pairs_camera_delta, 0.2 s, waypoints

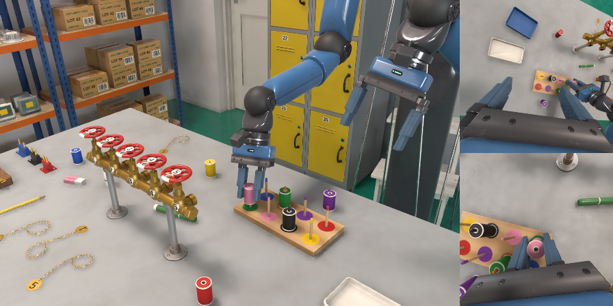R 46 99 985, -11 99 9, -93 -13 34, 29. L 257 -39 733, -35 89 28, -73 -45 52, 94. Base. Camera 606, -4 -88 -47

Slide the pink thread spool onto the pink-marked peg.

R: position x=-1 y=-23 z=-12 grip=-9 | L: position x=+0 y=+0 z=+0 | base forward=+0 left=+0 turn_left=+0.0
